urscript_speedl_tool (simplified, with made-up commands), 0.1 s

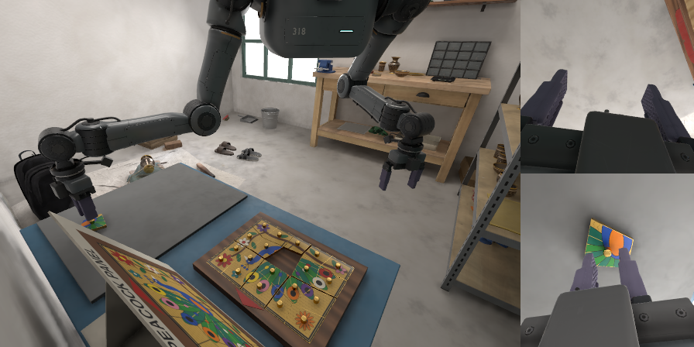R -487 438 549, 0 100 0, -82 0 57, 29. L 465 444 705, 0 100 0, -99 0 -12, 94. Base. Camera 496, 0 49 87, 100 0 0

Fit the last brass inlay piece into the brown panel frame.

right: speedl(in_tool([0.001, 0.009, 0.074, 0.00, 0.00, 0.00]), a=5)
right: rq_move(176)
left: speedl(in_tool([0.000, 0.000, 0.000, 0.00, 0.00, 0.00]), a=5)
left: rq_move(0)
set_base([0.000, 0.000, 0.00])
